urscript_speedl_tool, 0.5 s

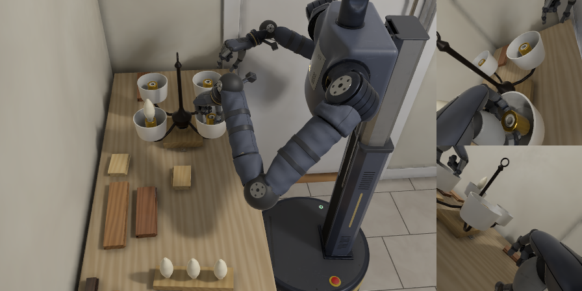R 32 932 1417, -48 85 -23, -77 -53 -36, 32, tips 15 14 124, 15 79 126, 6 44 74, -10 40 66, -21 39 60. L -19 898 1066, 0 100 0, 65 0 -76, 18, tips 14 -24 124, 16 -69 125, 7 -45 70, -10 -42 61, -21 -41 56. Base. Camera 1894, 0 69 72, 100 0 0

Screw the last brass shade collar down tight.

speedl(in_tool([0.000, 0.000, 0.000, 0.00, 0.00, 0.00]), a=5) # right
rq_move(170) # right
set_thumb([0.000, 0.000, 0.000]) # right
set_index([0.000, 0.000, 0.000]) # right
set_middle([0.000, 0.000, 0.000]) # right
set_ring([0.000, 0.000, 0.000]) # right
set_little([0.000, 0.000, 0.000]) # right
speedl(in_tool([0.000, 0.000, 0.000, 0.00, 0.00, 0.00]), a=5) # left
rq_move(252) # left
set_thumb([-0.013, -0.013, -0.002]) # left
set_index([0.005, 0.009, -0.004]) # left
set_middle([0.000, 0.000, 0.000]) # left
set_ring([0.000, 0.000, 0.000]) # left
set_little([0.000, 0.000, 0.000]) # left
set_base([0.000, 0.000, 0.000])
